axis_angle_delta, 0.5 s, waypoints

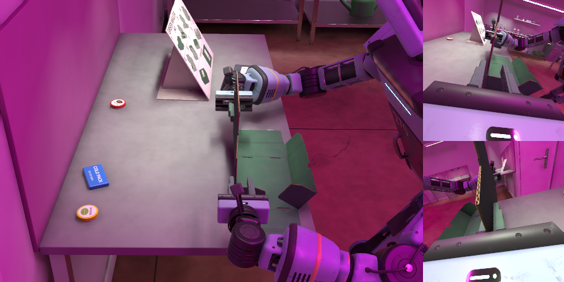R 560 -148 151, 9 100 0, 100 -9 0, 3. L 583 158 148, -8 -100 0, -100 8 -2, 32. Base. Camera 742 1122 888, -8 -84 -54, -100 8 2

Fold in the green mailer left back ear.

right position: 0.0 0.2 -0.6; rotation: -0.48 0.73 0.48 0.6; gripper: 0.0
left position: -0.1 -8.4 0.4; rotation: -0.11 -0.04 -0.99 1.0; gripper: 2.5
